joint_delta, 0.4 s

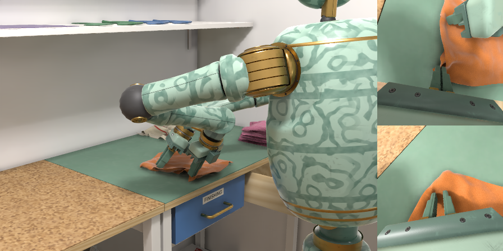R joints 77 -8 -95 48 88 -45 9, 579 160 818, 28 51 -81, 87 -49 0, 16. L joints 81 36 -108 125 65 -103 142, 427 143 830, 48 9 -87, 18 -98 0, 2. Torso joints 306. Base. Camera -603 995 1312, 75 -61 -24, -63 -78 0

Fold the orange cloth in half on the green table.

R496495499489501499494501 L502502498523510474524498 B500500500
